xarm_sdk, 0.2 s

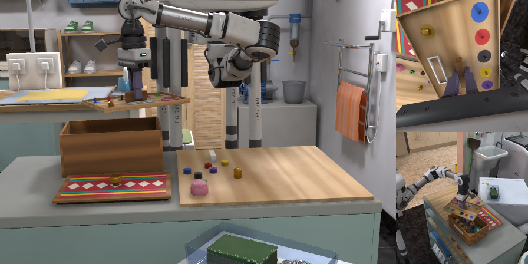R 550 -355 194, 1 1 -100, -96 -29 -1, 14. Base. Camera 1835 -526 390, -94 25 -23, 26 97 -2
arm.set_servo_cartesian([550.1, -355.3, 194.5, -179.6, 0.3, -73.4])
arm.set_gripper_position(104)
base.move(0.0, 0.0, 0.0)

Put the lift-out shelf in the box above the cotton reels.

arm.set_servo_cartesian([546.7, -373.5, 198.5, -179.6, 0.3, -83.4])
arm.set_gripper_position(0)
